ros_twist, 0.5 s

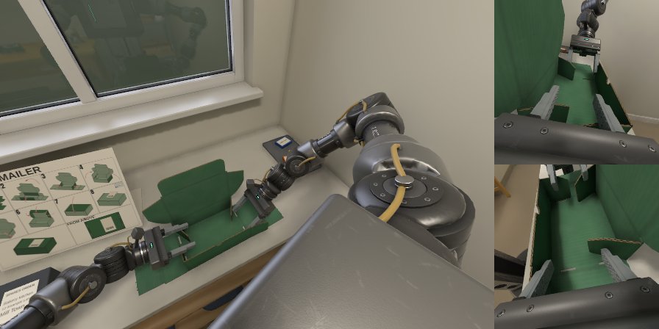R 392 -305 812, 18 72 -67, 97 -25 0, 84. L 455 -126 841, -24 -95 -20, -97 25 -7, 60. Base. Camera 105 -56 1469, 51 -49 -71, -69 -72 0

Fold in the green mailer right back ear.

right_twist: {linear: {x: 0.040, y: 0.050, z: -0.001}, angular: {x: 0.04, y: -0.01, z: 0.00}}
right_gripper: {position: 0.094}
left_twist: {linear: {x: 0.000, y: 0.000, z: 0.000}, angular: {x: 0.00, y: 0.00, z: 0.00}}
left_gripper: {position: 0.062}
cmd_vel: {linear: {x: 0.000, y: 0.000}, angular: {z: 0.000}}
